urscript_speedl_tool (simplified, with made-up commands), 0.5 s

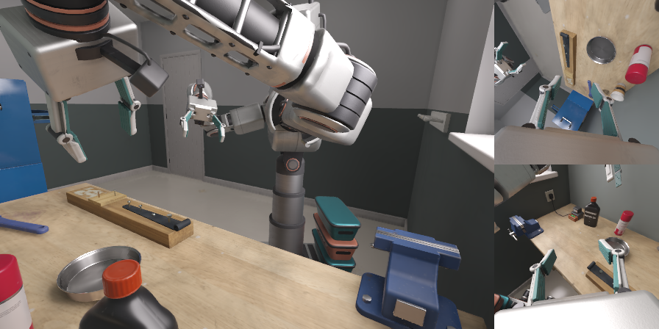R -130 90 741, 19 48 -86, -94 -17 -31, 98. L -216 49 366, -30 69 66, -60 40 -70, 71. Camera 395, 0 24 97, 100 -1 0

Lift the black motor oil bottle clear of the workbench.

right: speedl(in_tool([-0.005, 0.009, 0.029, -0.27, 0.28, 0.36]), a=5)
right: rq_move(82)
left: speedl(in_tool([0.219, 0.109, -0.046, -0.34, 1.03, 0.76]), a=5)
left: rq_move(130)
